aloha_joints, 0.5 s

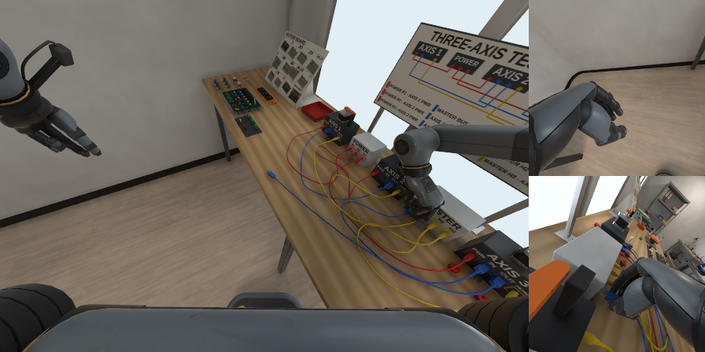R joints 90 86 -121 88 -80 95 -12, 395 -466 53, -5 -5 -100, -92 -39 6, 10, tips 17 33 123, 25 59 124, 6 60 124, -14 43 56. L joints 110 121 -95 118 -94 92 -97, 422 400 282, -1 -25 -97, -41 -88 23, 19, tips 17 -29 123, 25 -65 124, 6 -65 124, -13 -40 67. Torso joints 648. Base. Camera 126 0 556, 62 0 -78, 1 -100 0
[1.919, 2.114, -1.659, 2.055, -1.634, 1.606, -1.691, 0.20, 0.017, -0.029, 0.123, 0.025, -0.065, 0.124, 0.006, -0.065, 0.124, -0.013, -0.040, 0.067, 1.577, 1.498, -2.108, 1.529, -1.397, 1.656, -0.207, 0.10, 0.017, 0.033, 0.123, 0.025, 0.059, 0.124, 0.006, 0.060, 0.124, -0.014, 0.043, 0.056, 0.648, 0.000, 0.000, 0.000]

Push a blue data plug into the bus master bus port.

[1.919, 2.112, -1.658, 2.055, -1.633, 1.608, -1.690, 0.19, 0.017, -0.030, 0.123, 0.025, -0.064, 0.124, 0.006, -0.065, 0.125, -0.013, -0.040, 0.066, 1.559, 1.485, -2.106, 1.480, -1.402, 1.644, -0.241, 0.00, 0.020, 0.061, 0.112, 0.024, 0.045, 0.119, 0.006, 0.047, 0.118, -0.013, 0.043, 0.056, 0.648, 0.000, 0.000, 0.000]
